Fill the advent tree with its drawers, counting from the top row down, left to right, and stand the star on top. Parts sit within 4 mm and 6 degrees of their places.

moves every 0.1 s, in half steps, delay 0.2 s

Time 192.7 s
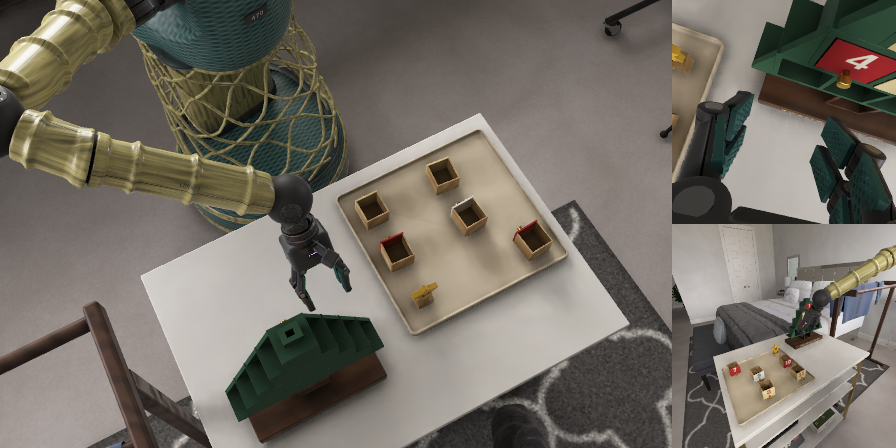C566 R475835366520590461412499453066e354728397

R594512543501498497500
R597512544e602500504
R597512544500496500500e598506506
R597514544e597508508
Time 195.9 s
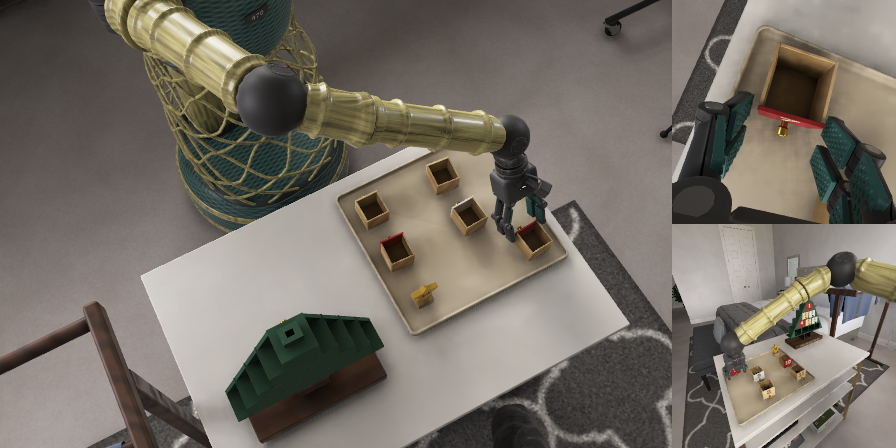C566 R574863409522590462414500449066e457753418

R500500500502500499484
R500500500
R500500500500500500500
hold
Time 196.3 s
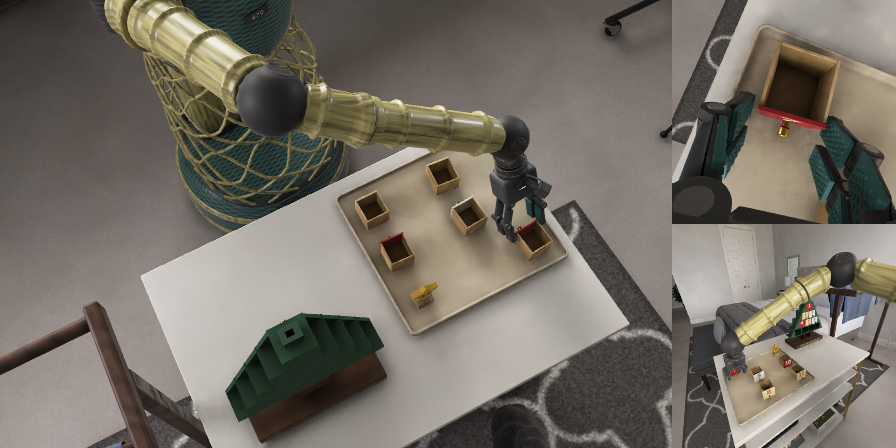C566 R575863409523590463414500449056e457754418

hold
R498500501500500500495
hold
hold
hold
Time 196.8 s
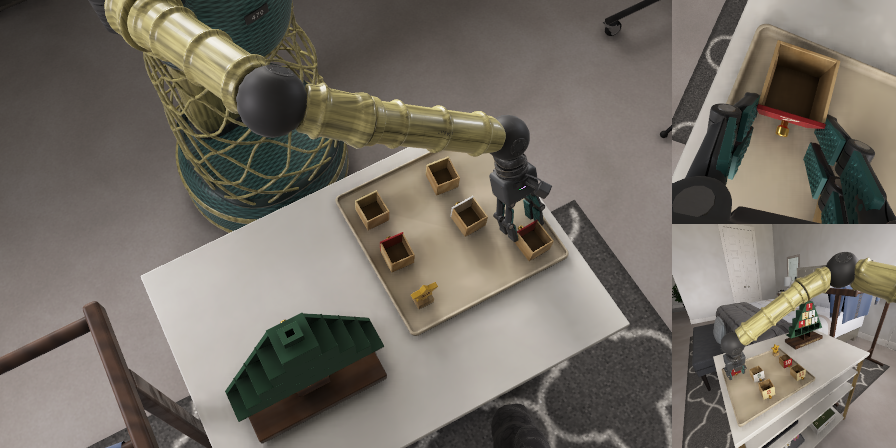C566 R574863409523590462414500449053e457754418

R500484500
R500464500
R492434497e479464497
R479416494e462450490
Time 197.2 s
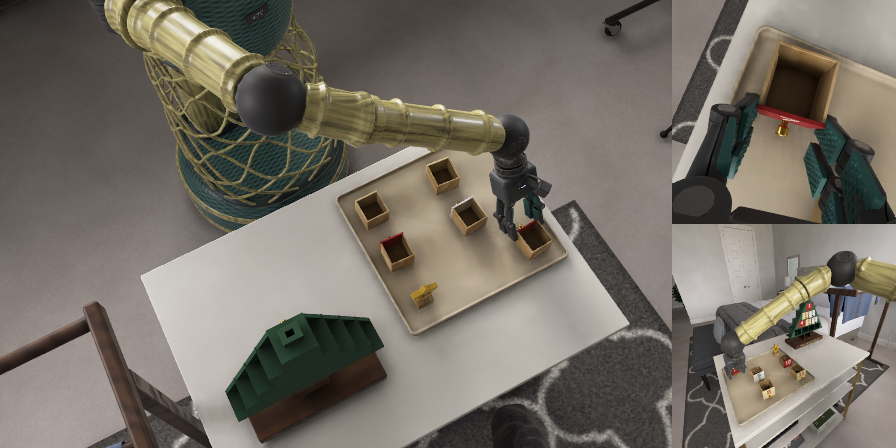C566 R574861409523590463414500449053e457753418

R451420486e444440481
R423438479e426440471
R404462476500502500500e415448466
R396482473e412458465
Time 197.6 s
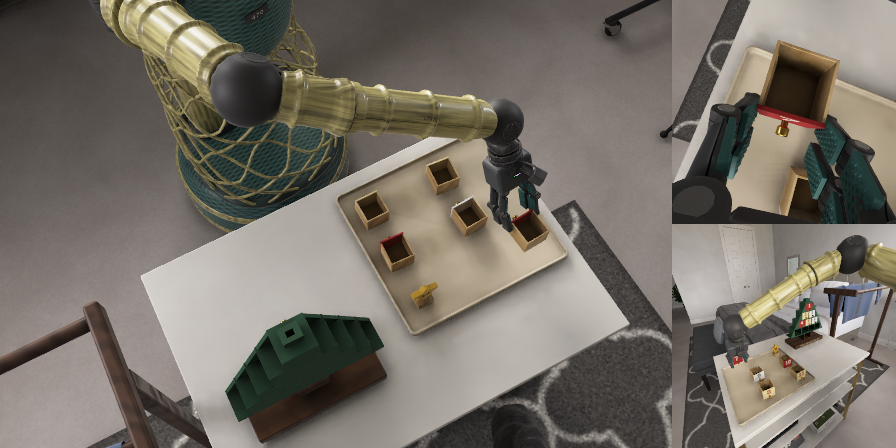C566 R567845407523590462414500449053e449742416

R393492472501502502500e413466467
R392492470e412468469
R390492471501504502500e408472471
R391492473e407474474
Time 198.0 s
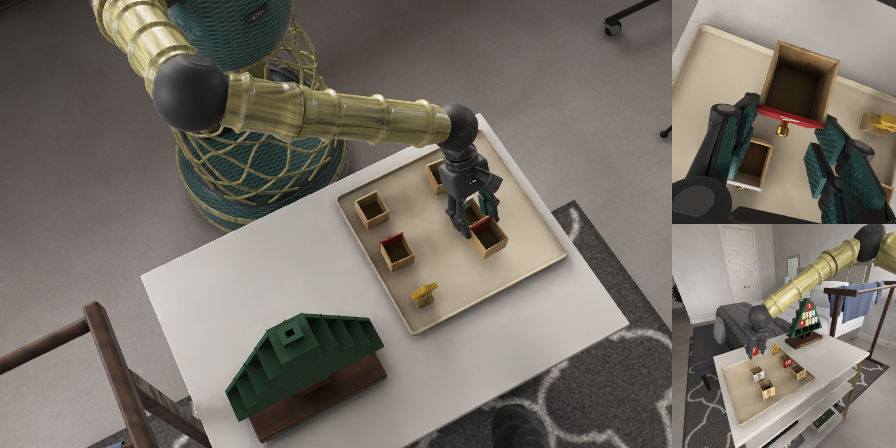C566 R547841402523589462414501450053e430732409

R393494472e406478477
R393492472501502502500e404480480
R390494471501504502500e401484484
R390492471e400488486
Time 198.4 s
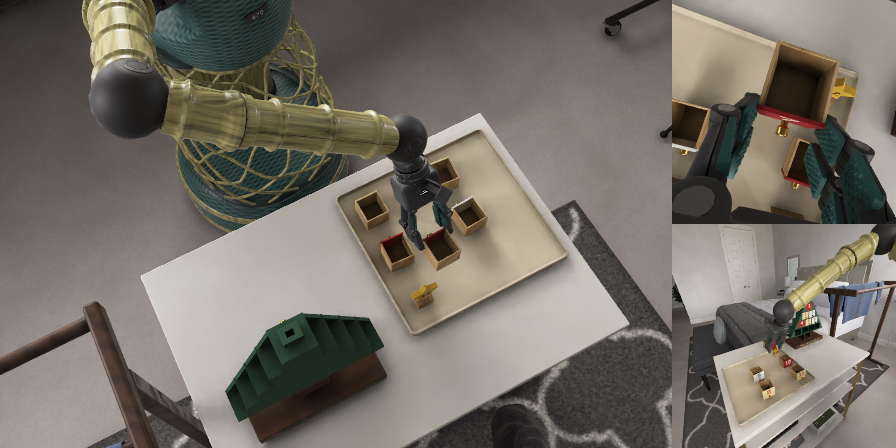C566 R521839395522590462413501451053e409726403

R393492472499504503500e396492488
R393492472e396494493
R393494472e391498495
R392492470500502500500e388502499
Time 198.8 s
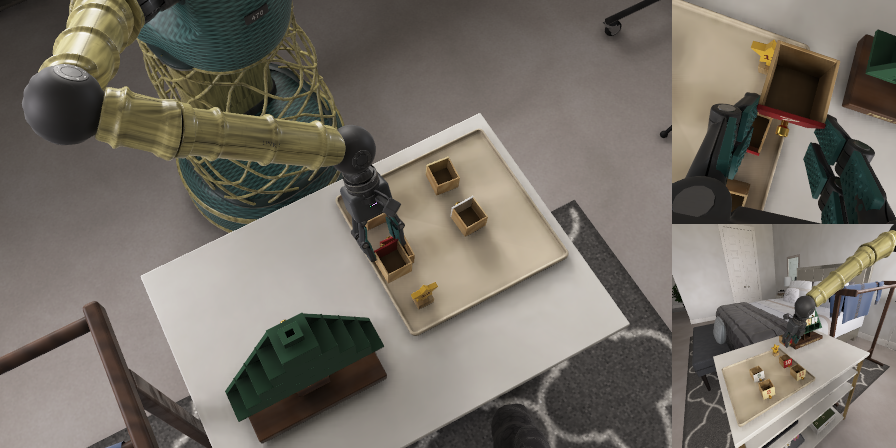C566 R497837389521590461412500453053e386723399

R397498468500504500500e394508501
R408504462e405514502
R435516449e434522497
R462528441e464528491
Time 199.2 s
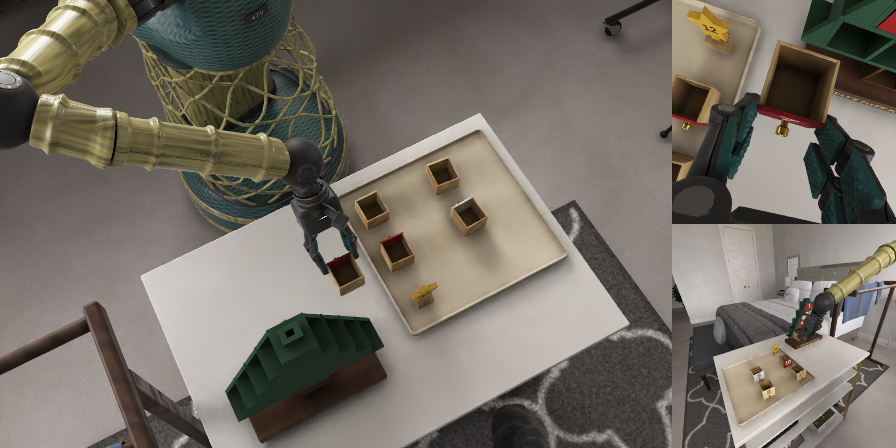C566 R475835382521589461411501454053e361724399

R488528448e492524488
R503522465
R507510479
R507502488
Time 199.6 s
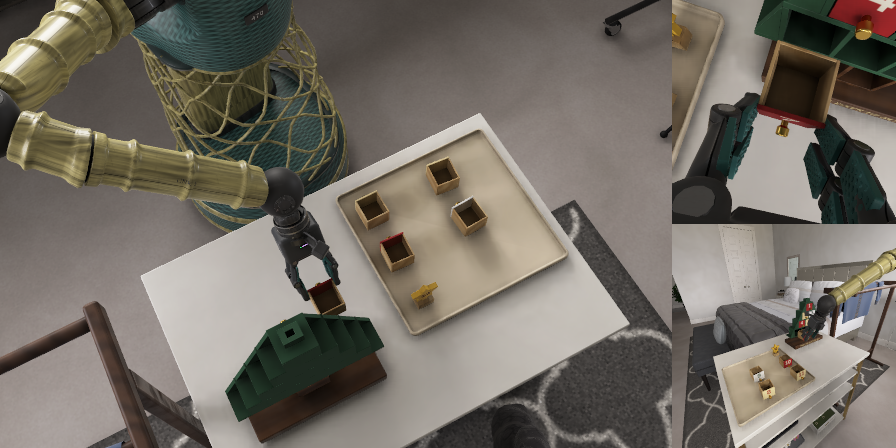C566 R468840372521590461411501454053e352729397

R505498493
R504498494
hold
hold
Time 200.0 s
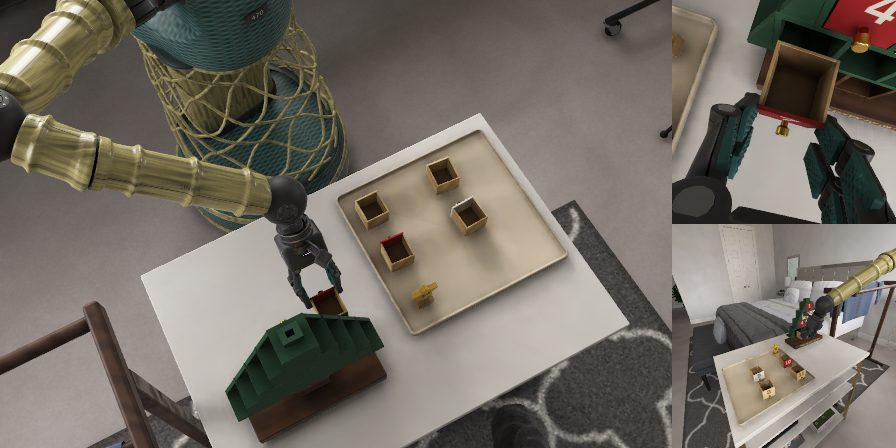C566 R469842368520590461411500455053e354730397

R501500502
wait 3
R504500494
R505500488
R507500488502500499500
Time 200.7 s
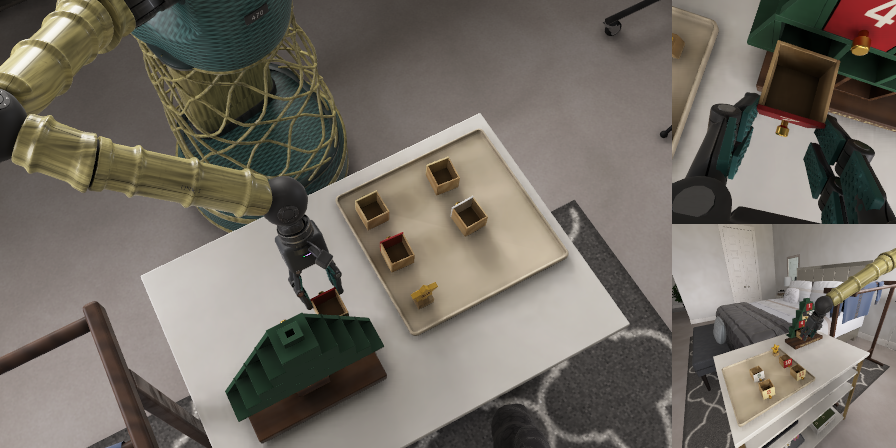C566 R469842368520590461411500455053e354730396

R507498488
R507498488
R509498482
R516500472e511508495
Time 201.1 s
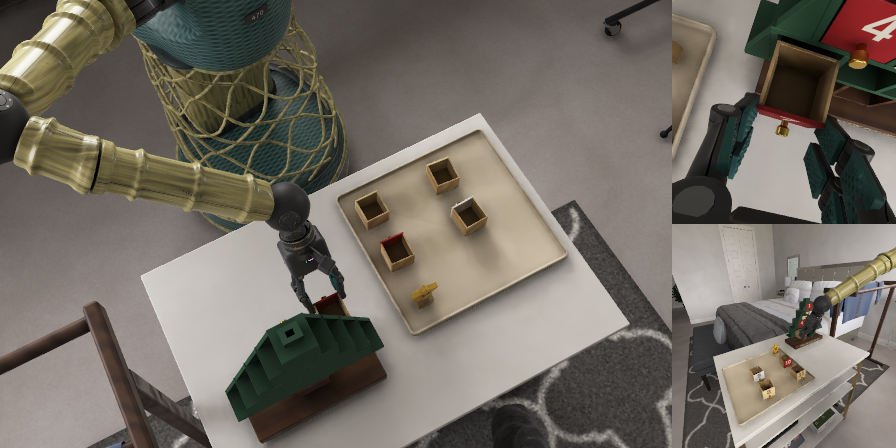C566 R471842365521590462411501455053e355730396

R519500466e514512493
R517500467
R514500473
R509498487
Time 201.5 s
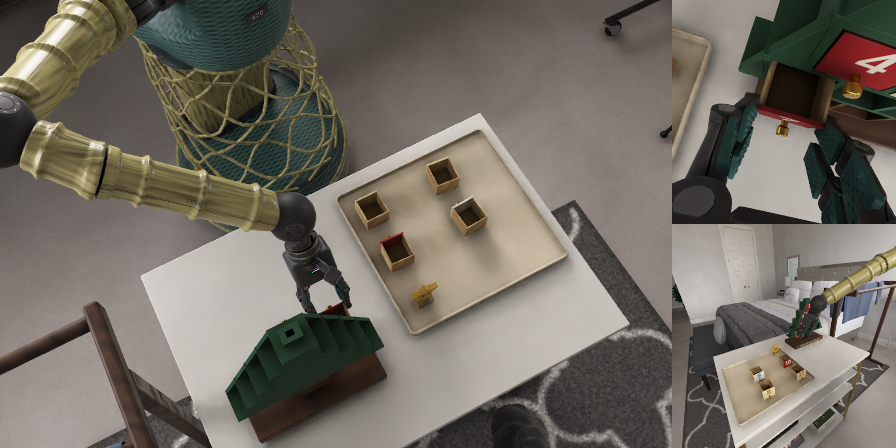C566 R473842361521590462411501455053e358732395

hold
hold
hold
hold
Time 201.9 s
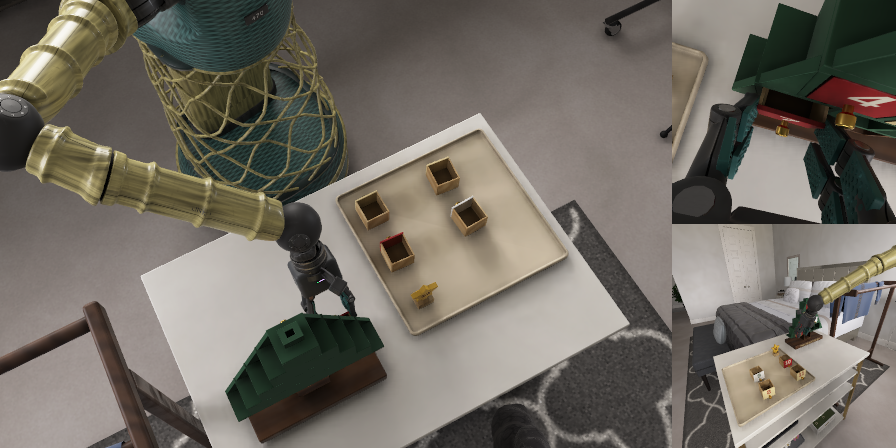C566 R475842356521590462411501455053e360732394

R500500500500500500510
R500500500500500500509
hold
hold
R500500504
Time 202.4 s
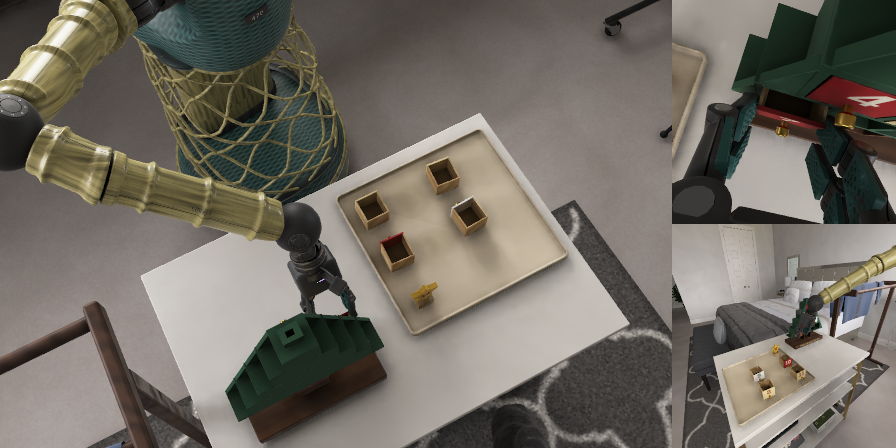C566 R475842356521590462411501455063e360732394

R493500517
R485502529
R489502523
R496502511
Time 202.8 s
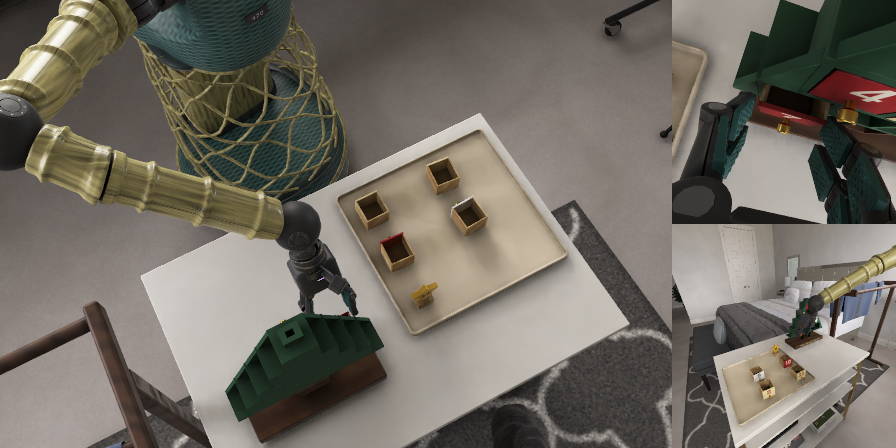C566 R475842357521590462411501455062e359732395

R499502503
hold
R499498503500500500460
R501498502500500500460
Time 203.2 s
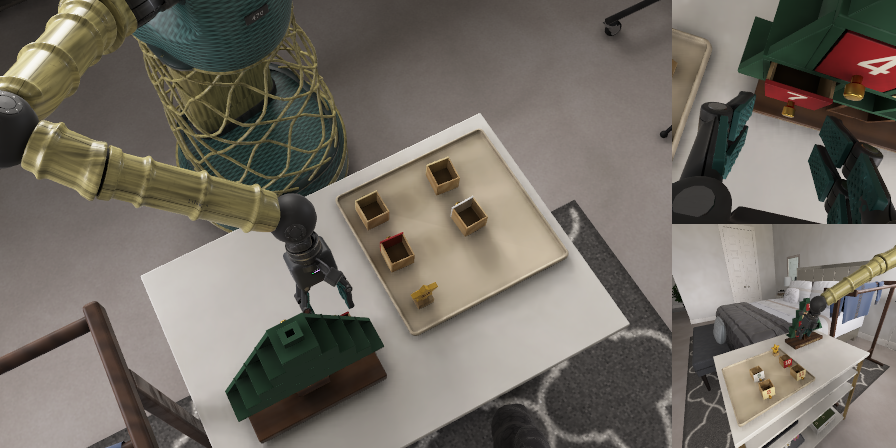C566 R473843360521590461411501455062e358731395

R501500502500500500460
R500500500500500500463
hold
hold
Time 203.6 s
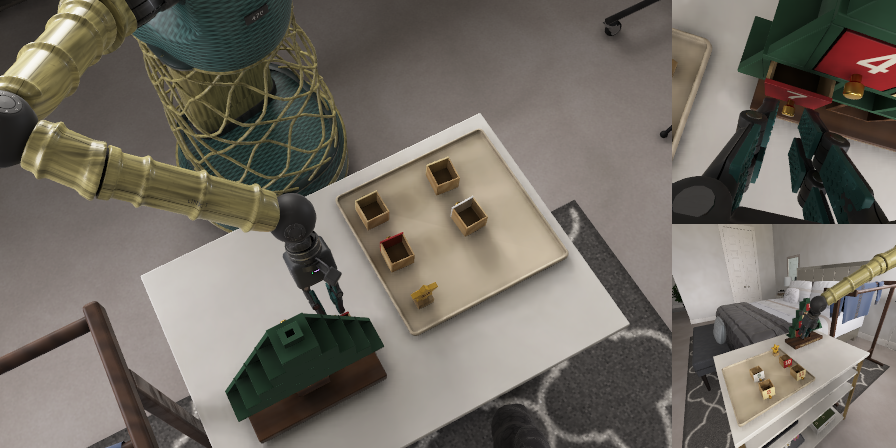C566 R473842360521590461411501455017e358731395

hold
R505500496
R508500489498500501500e506506495
R510500484
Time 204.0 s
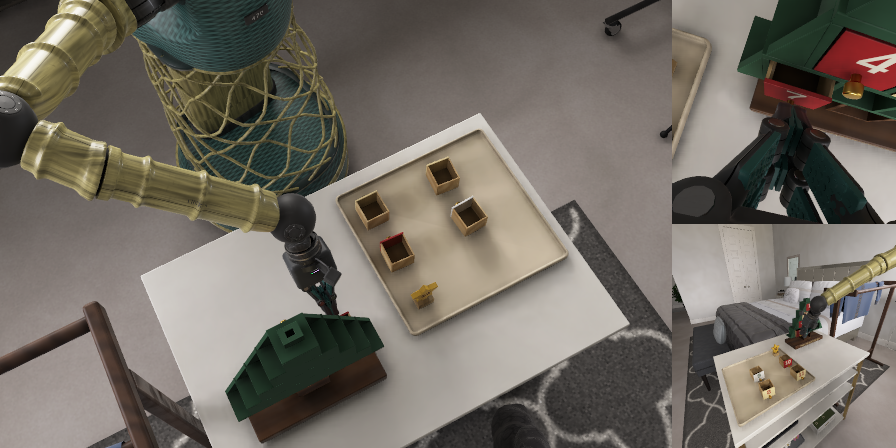C566 R473842360521590461411501455000e358731395

R508500480
R509498482
R509498487498500501500
R505498493
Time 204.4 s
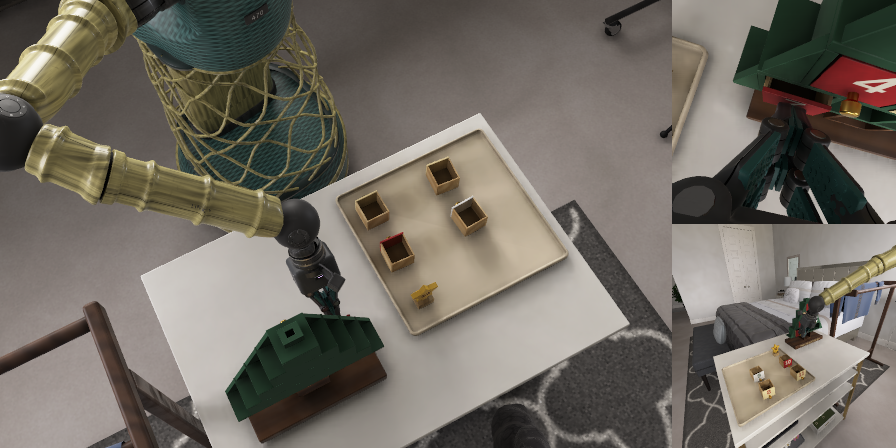C566 R475843357520590461411501455000e359732394

hold
hold
R494500514500502500500
R488500530
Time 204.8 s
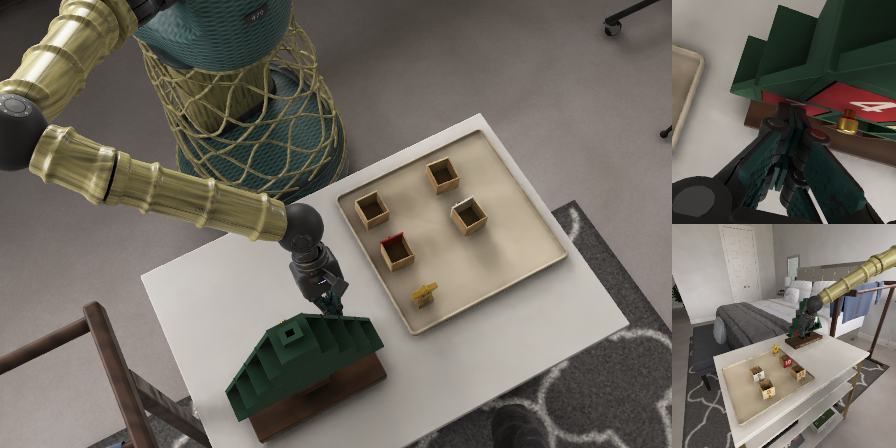C566 R476843355520590460411500455000e361732394

R487498551e485492505
R492500571e492490506
R513504582500502500500e523484507
R537506591500504500540e552482506
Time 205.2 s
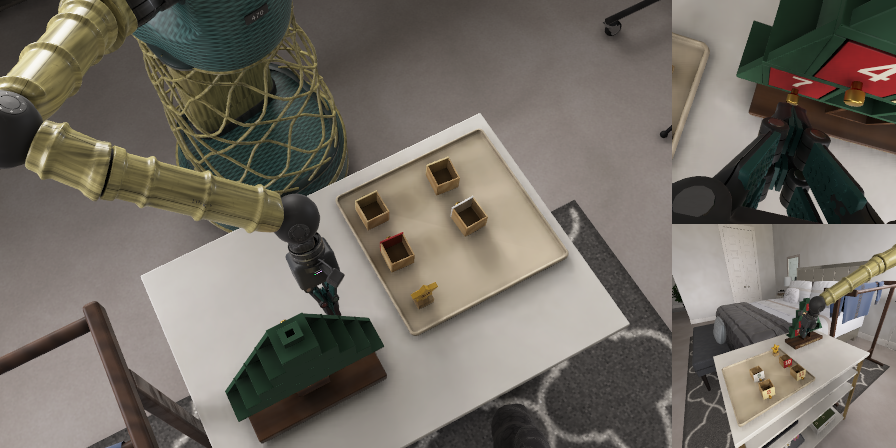C566 R474842361520589460410500455000e359731395

R554504594501502502540e571482505
R559506589501502502540e580484505
R562506586502502499540e586486507
R563506587502502499526e588488511
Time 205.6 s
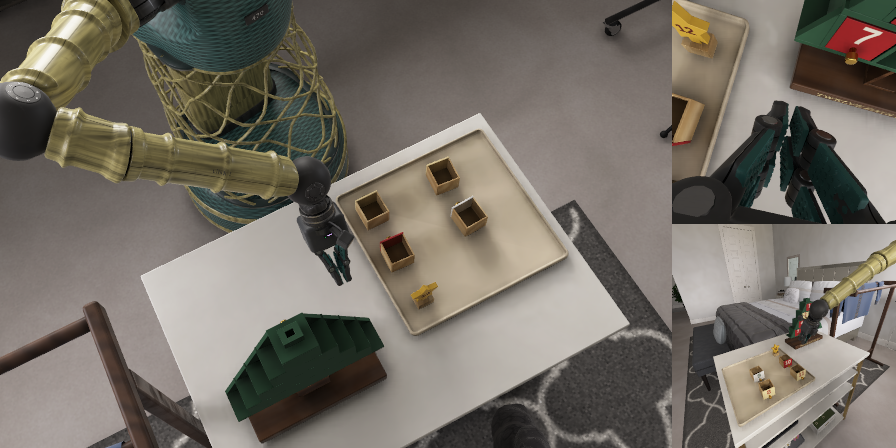C566 R480843380519589459410500457017e368727396

R563504587500502500500e587490515
R561506588e589492519
R561506584500502500500e590494521
R562504586502502499500e589496523
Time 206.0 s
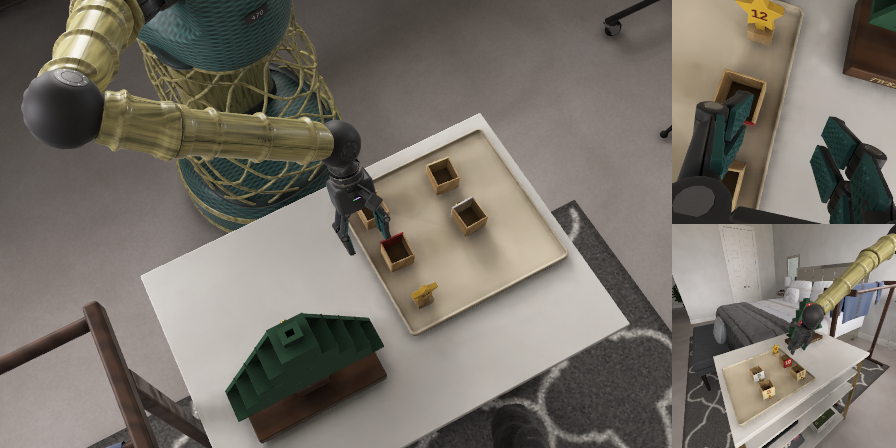C566 R492845397519590459409500458066e388724399

R562506586e588498526
R560506587500502500500e590500530
R561506588e590502534
R562506586500502500500e586502536
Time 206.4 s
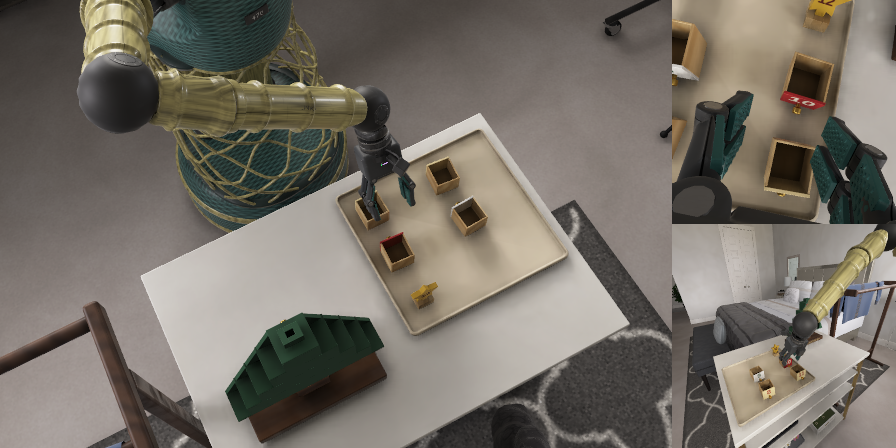C566 R507846418518590459408500460066e408723404

R561506584502502499500e584506539
R558506583e579508539
R552510575e571510537
R543512561e560512533
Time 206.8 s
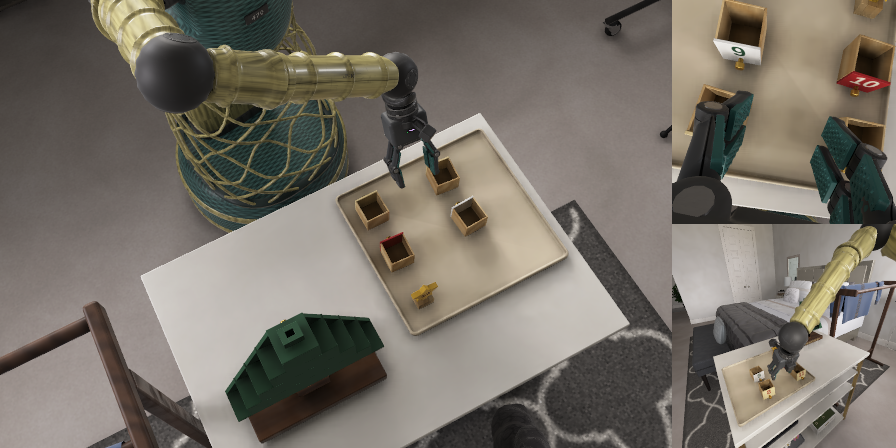C566 R520847437517590459408500462066e428724413

R530516543500500500500e544514523
R518514527
R508510512
hold
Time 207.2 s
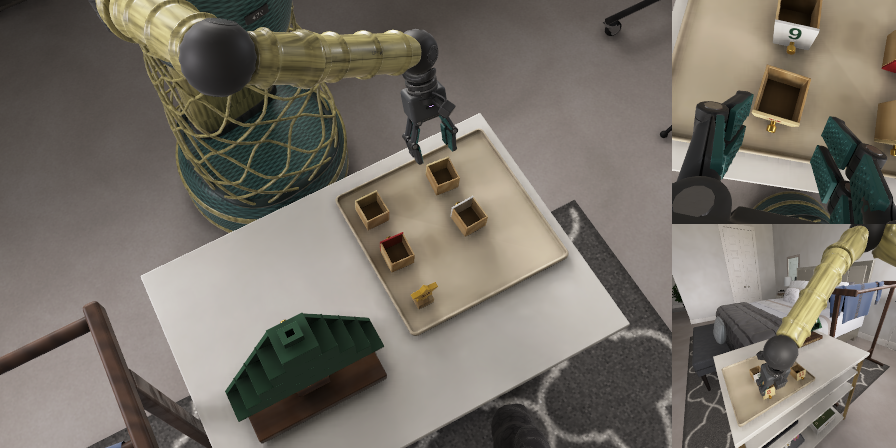C566 R530850450516590459407500462066e441726420

hold
hold
R500512496
R501526493502502499500
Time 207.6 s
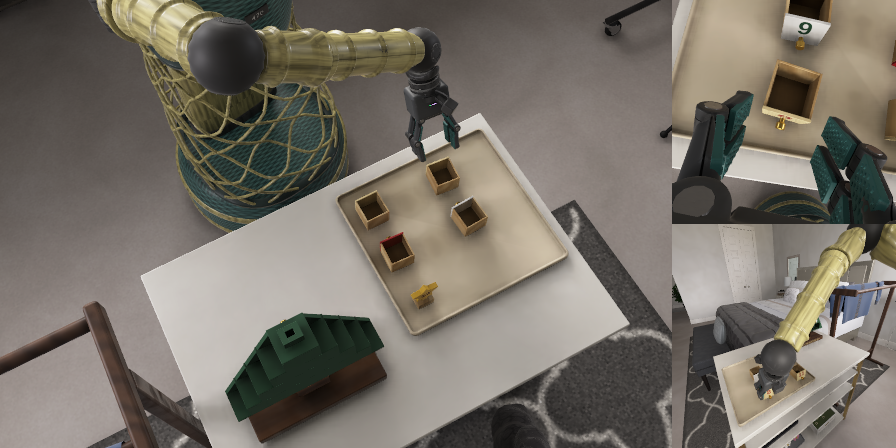C566 R531851452517590459407500462066e443727421

R502538495
R503542496e517530494
R501538497e515528495
R499530498e512520497
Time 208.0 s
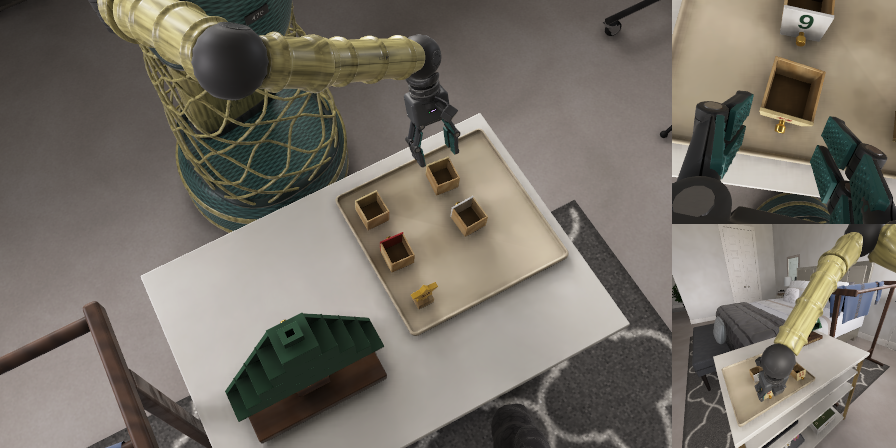C566 R531855451516590459407500463066e445730420

R498516501e508512498
hold
R501500502
R500500500500500500483
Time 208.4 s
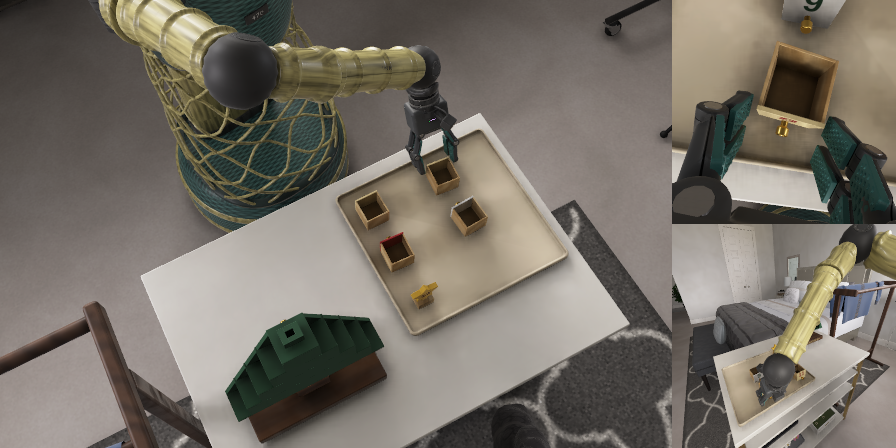C566 R531863450516590459407500463066e448734419

R500500500
hold
hold
hold
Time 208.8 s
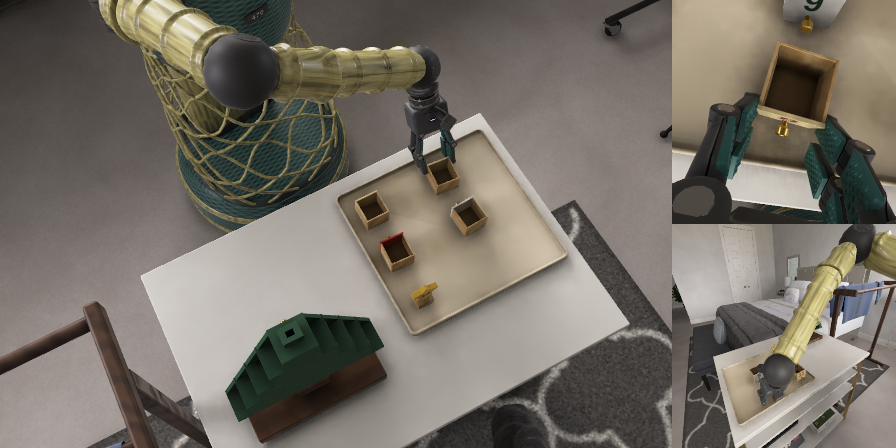C566 R531863450516590459407500463053e448735419

R500500500500500500495
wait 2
R500484500
R500466500
R494438496e469464500
R485420487e451454495
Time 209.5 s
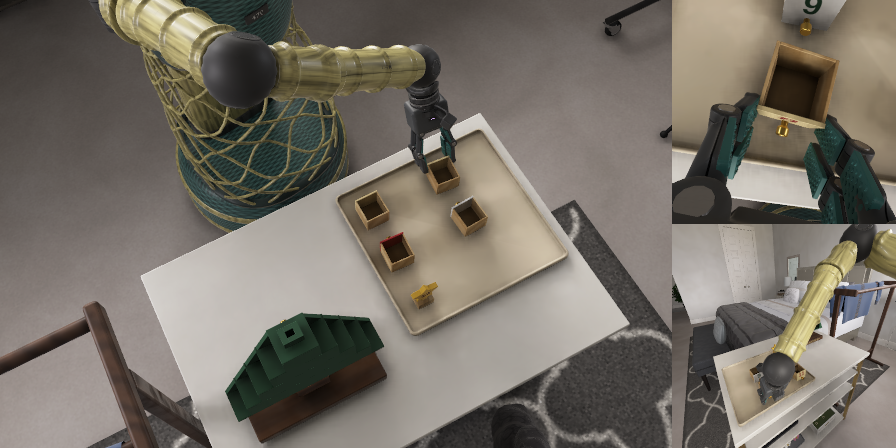C566 R531862450517590459407500463053e447734419

R467424465e431452482
R449442445e417462471
R433468430500498500500e408476462
R426488425e409488460
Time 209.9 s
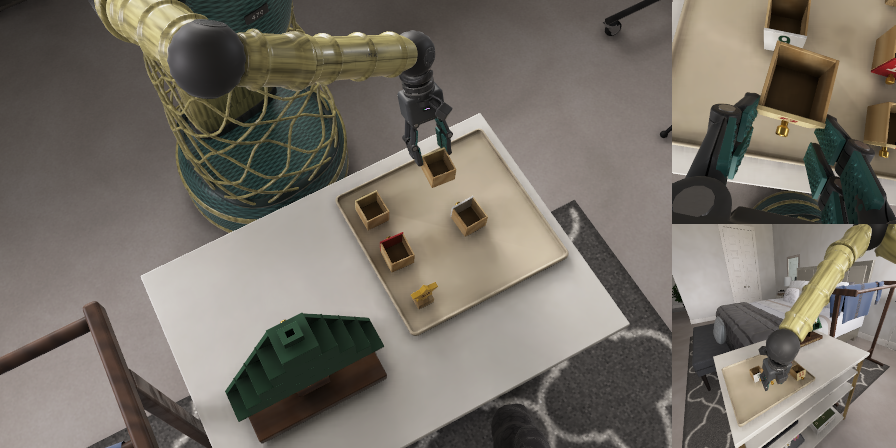C566 R528847447517590459407501463053e437724418

R426496425498498501500e409494460
R428498424498498501500e408498462
R425498423499498503500e404498467
R425498423501498502500e401500470
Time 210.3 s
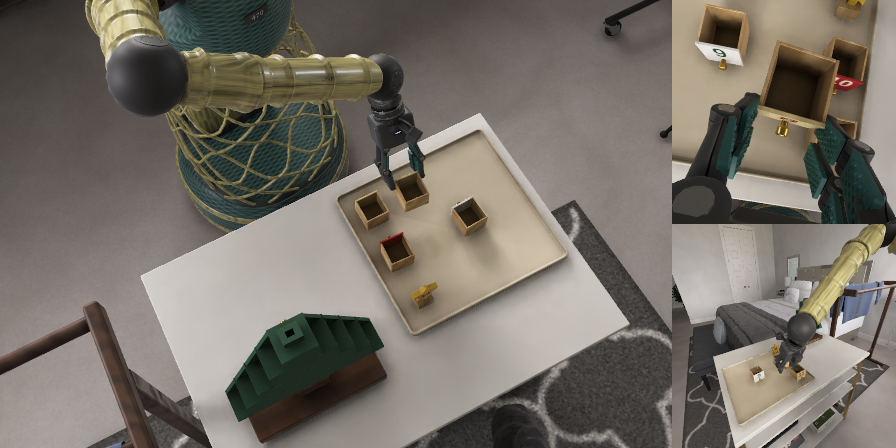C566 R512843431518590460408501461053e416721409

R425498423500498500500e400504473
R425498423498498501500e400506477
R425498423498498501500e397510481
R425498423498498501500e397512485
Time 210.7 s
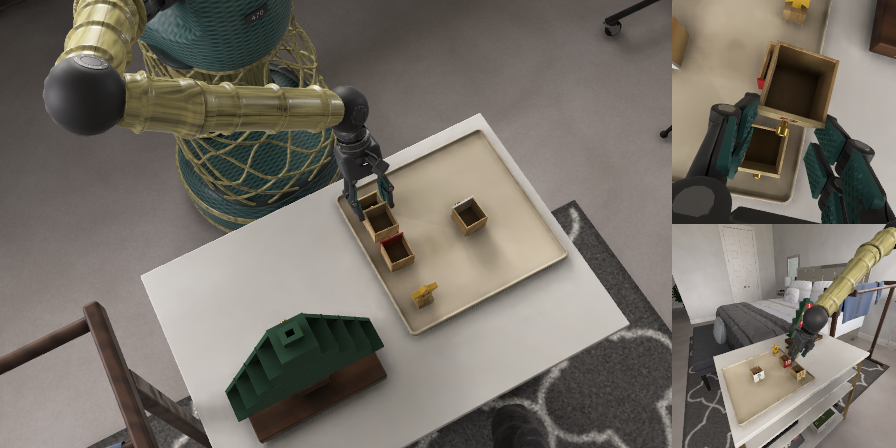C566 R496842414518590460409501459053e394721402

R425498423498498501500e399512489
R426498425498498501500e398516492
R426498425500498500500
R425498423500498500500
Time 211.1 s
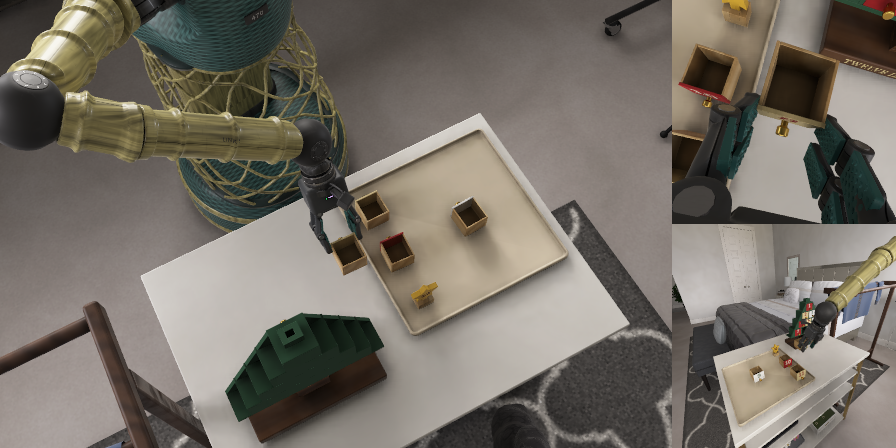C566 R477842395519590460410500457053e371724398

R429496423498498501500e406522503
R435496425498498501500
R446498426
R461498430
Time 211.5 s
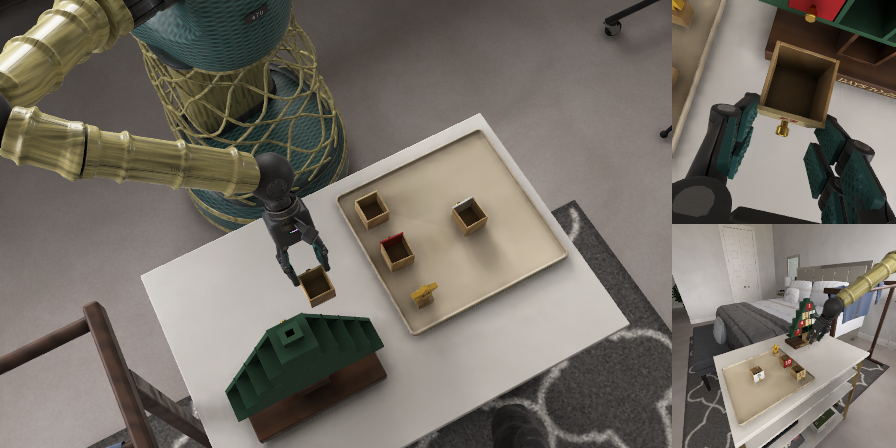C566 R461842378520590460410500455053e349729398

R482498444
R499498461e498510496
R508498476
R509498487
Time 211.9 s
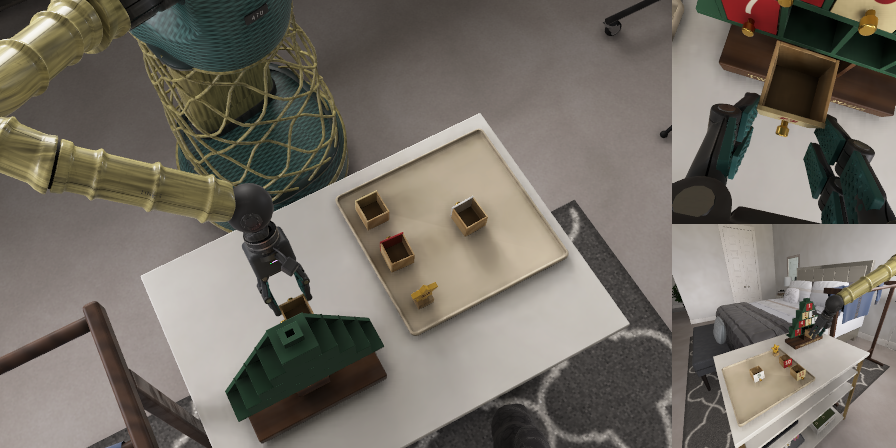C566 R454842364520590461411500455053e338732399

R505498493
R505500496
hold
hold
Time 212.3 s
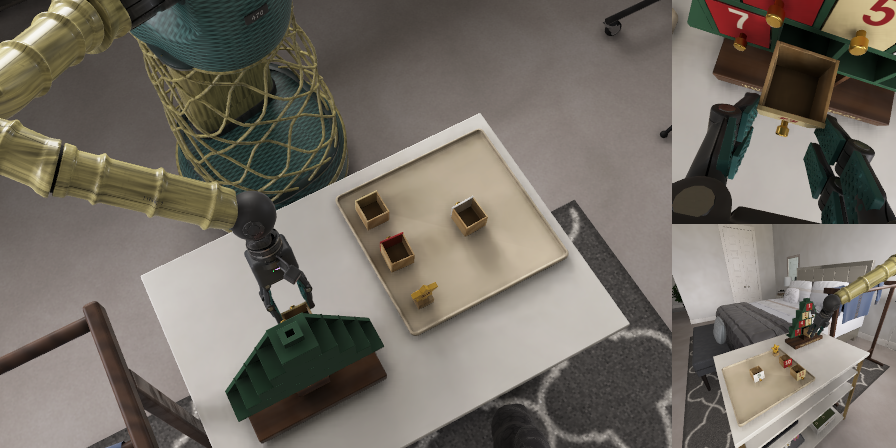C566 R455842361520590460411500455053e339733398

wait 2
R500498500
R501498497
R504500494500498500500
R506500490
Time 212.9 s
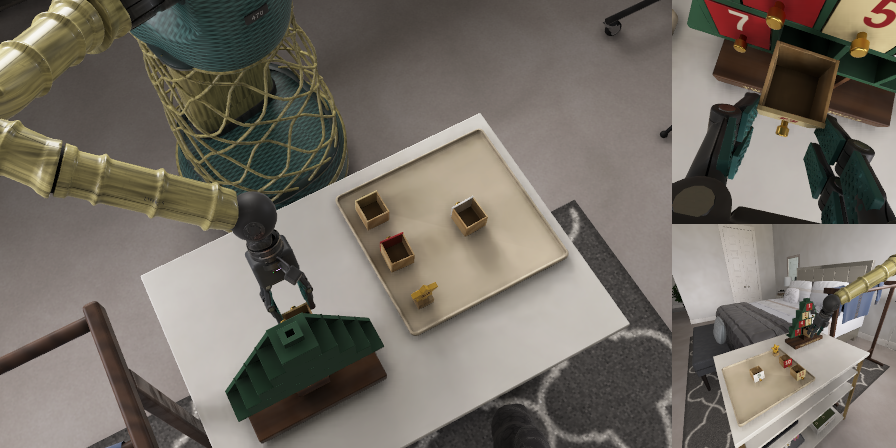C566 R456842361520590460411500455053e340733398

R507498488
R506498486
R508498485
R512500479
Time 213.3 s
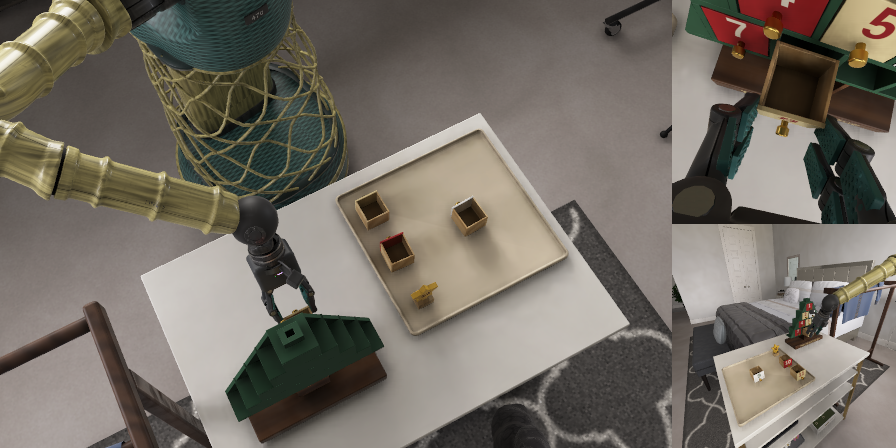C566 R457842359520590461411500455053e341733398

R516500470
R519500466e515510490
R516500470e514512491
R510500480e509504496
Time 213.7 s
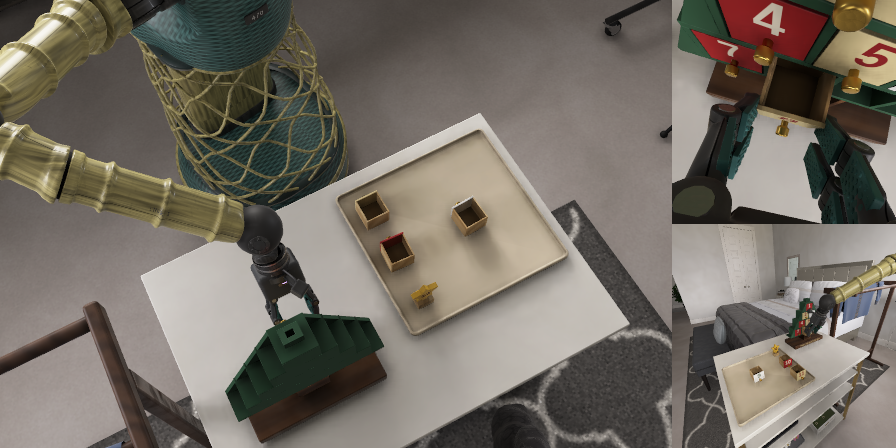C566 R459842353520590461411500455053e344733397

R505498493499500498500
R503498501
hold
hold
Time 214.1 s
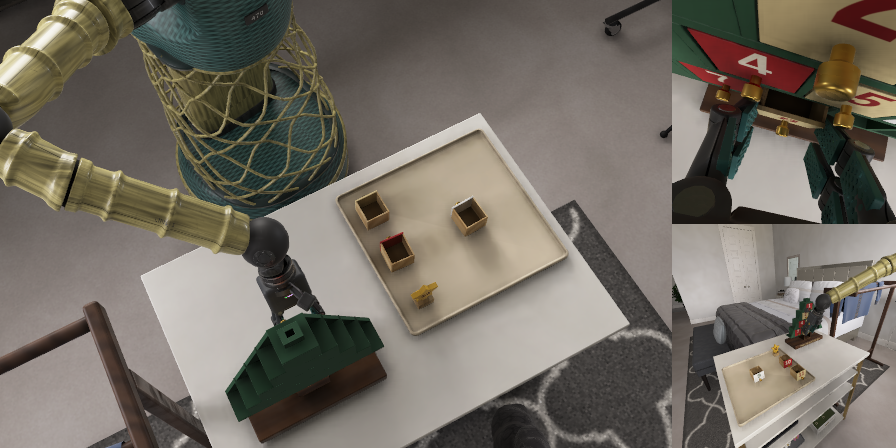C566 R461842349521590461411501455053e346734396

R500500500500500500510
R501498502500500500509
hold
hold
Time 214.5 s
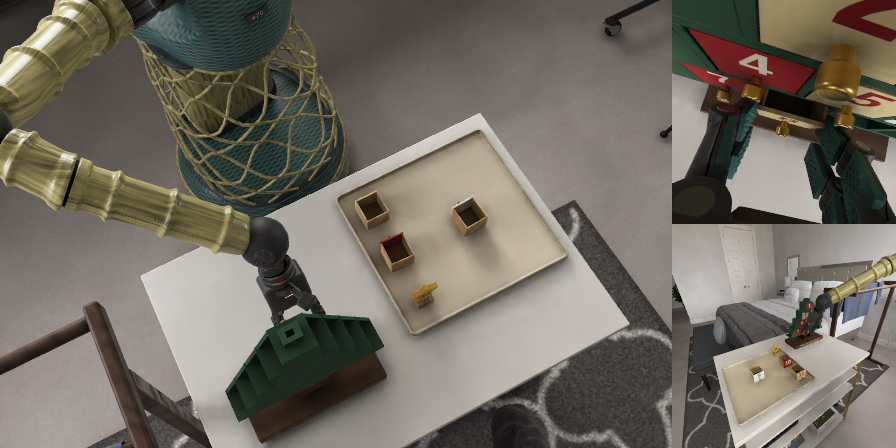C566 R461842349521589461411501455061e346735396

R495502509
R487504524
R487502528
R493498517
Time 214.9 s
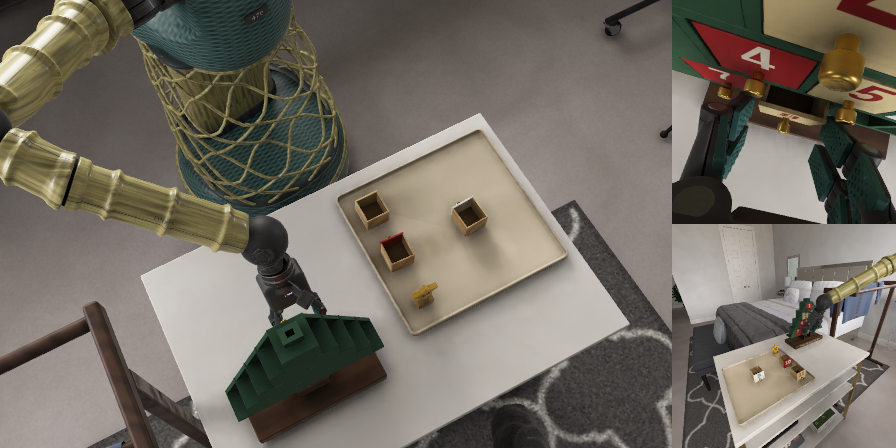C566 R461842350521589461411501455062e346734396

hold
R498500501
R499500503501500502460
R501500502500500500460
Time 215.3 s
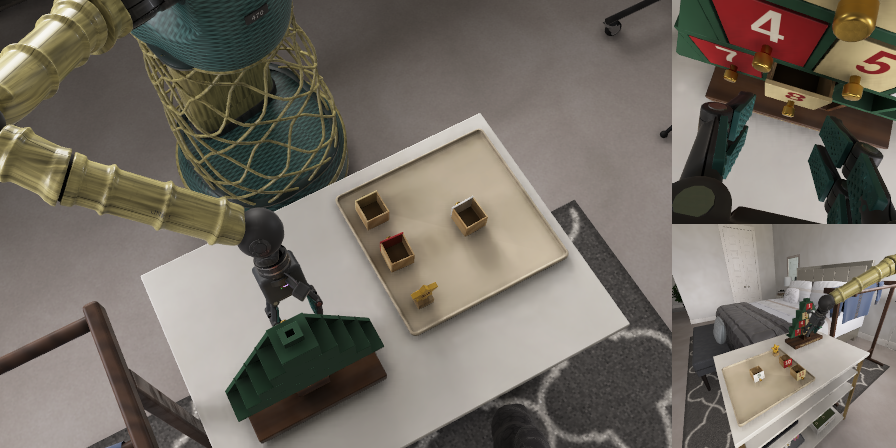C566 R459842353521589460411501455062e344734397

R503498501500500500460
R500500500500500500460
R500498500500500500478
hold
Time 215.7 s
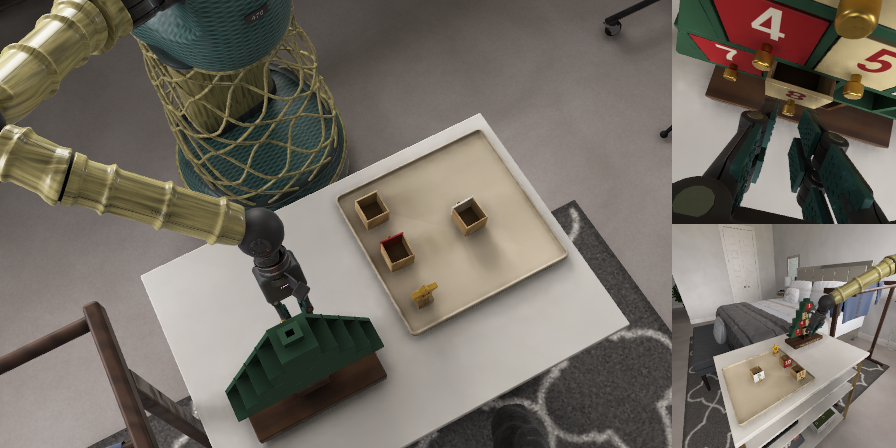C566 R459842354521590461411501455015e344734397

R502498499
R504500494
R506500490
R508500485
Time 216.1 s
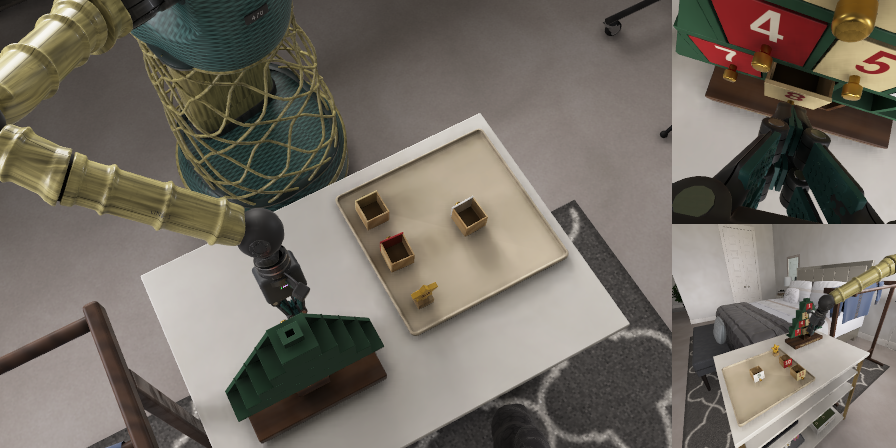C566 R459842353521590461411501455000e344734397

R511500481
R510500484
R509498487
Re503506496
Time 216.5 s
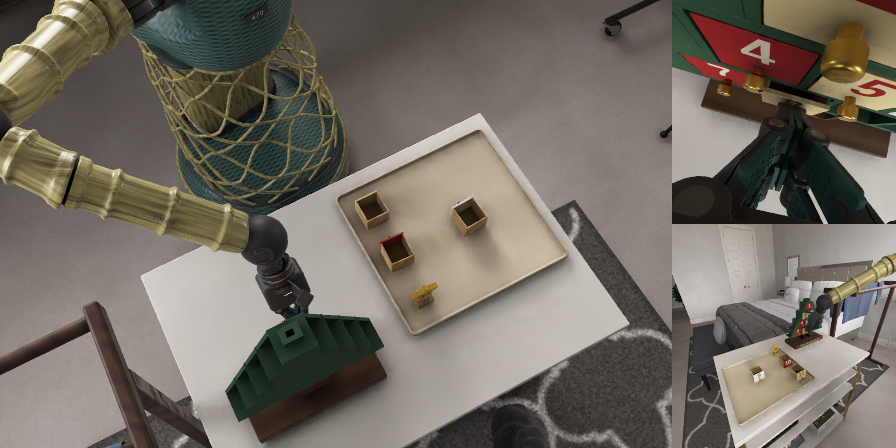C566 R461843350521590461411501455000e346734396

hold
R500500500
hold
R499500503
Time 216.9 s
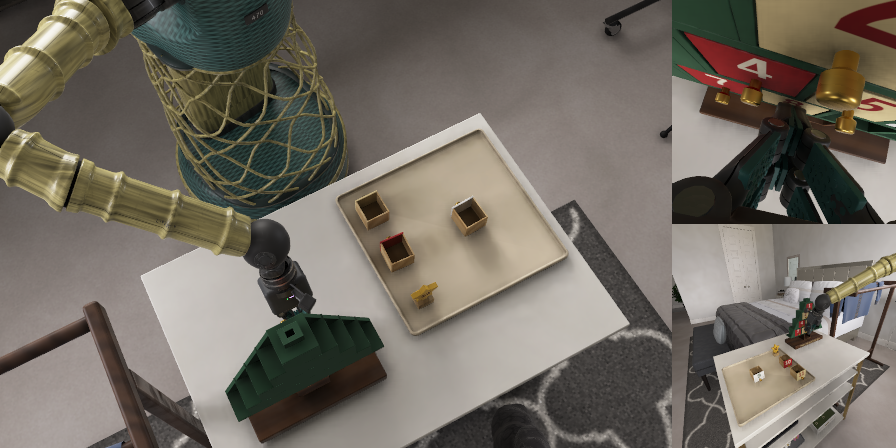C566 R462842348521590461411501455000e347734395

R494500514
R489498528
R490498547
R498500565e494492505
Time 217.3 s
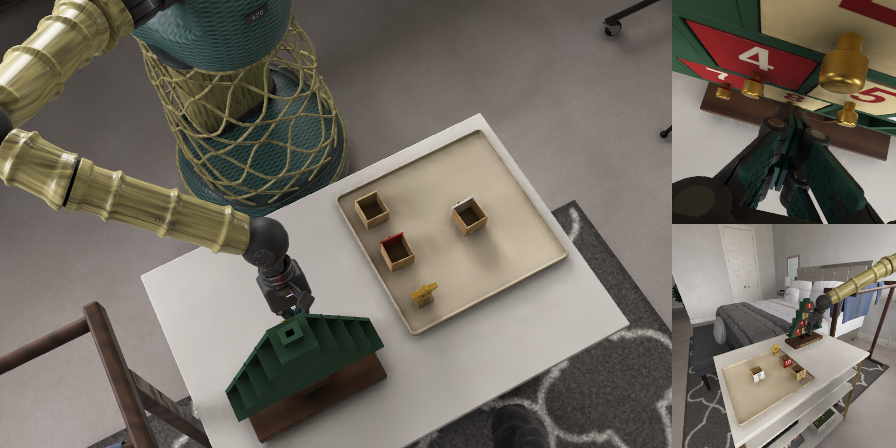C566 R461843349521590461411501455000e346734396

R528502575e525488501
R557506577501498502540e563482496
R579508575501498502540e589480495
R585506570500498500540e594482497
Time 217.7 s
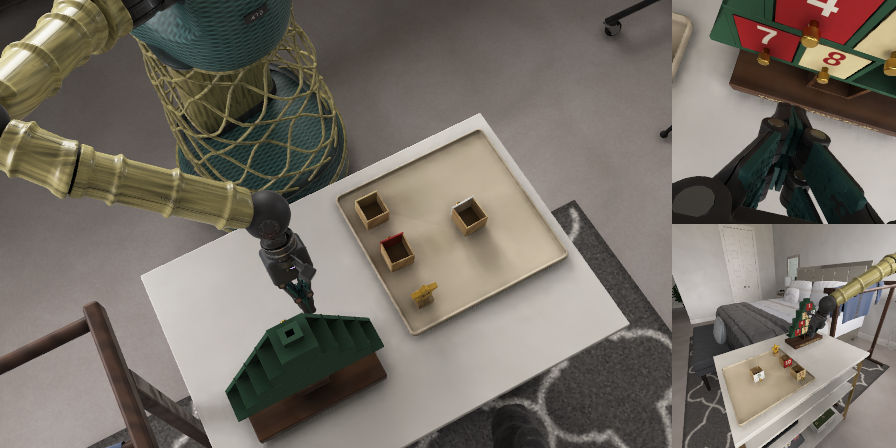C566 R462843362521589460411501455000e347732397

R585506570500498500540e597486498
R584504568500500500525e596490500
R586506567e597492504
R586506567502498499500e596494509
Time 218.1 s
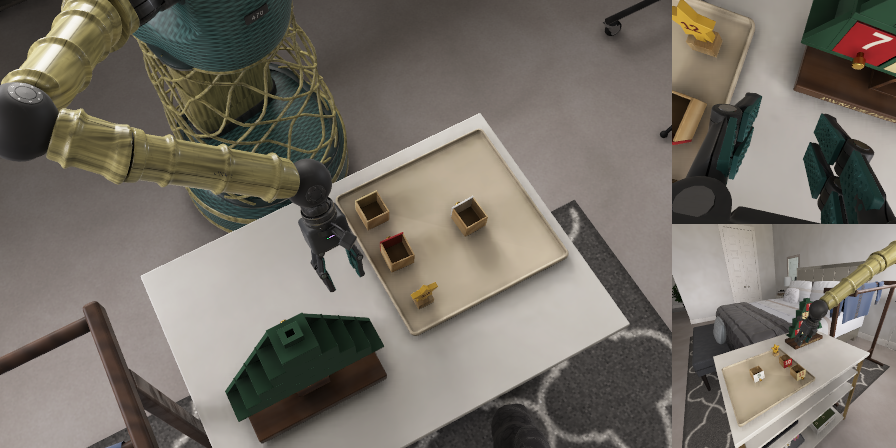C566 R482844379520590460411500454064e367728396

R584504568e595496512
R586504567499498498500e594498514
R586506567499498498500e596500518
R586506567e593502522
